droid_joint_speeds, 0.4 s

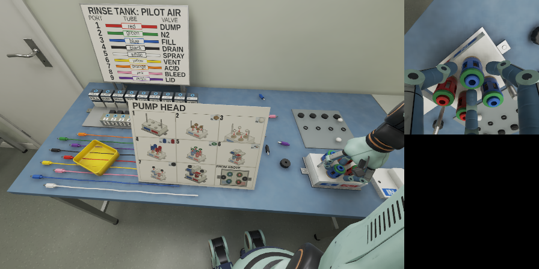R joints 53 7 124 12 44 -68, 212 -294 93, 1 1 -100, 99 12 1, 47, tips 0 -31 146, 27 16 147, -27 16 147. Torso joints 220. Base. Head -10 53. Camera 48 197 610, 59 -11 -80, -17 -98 0

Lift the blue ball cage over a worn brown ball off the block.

[0.00, 0.00, 0.00, 0.00, 0.00, 0.00, 0.74, 0.000, 0.014, -0.002, -0.013, -0.008, 0.000, 0.011, -0.008, 0.000, 0.000, 0.000, 0.000, 0.000, 0.00, 0.00]
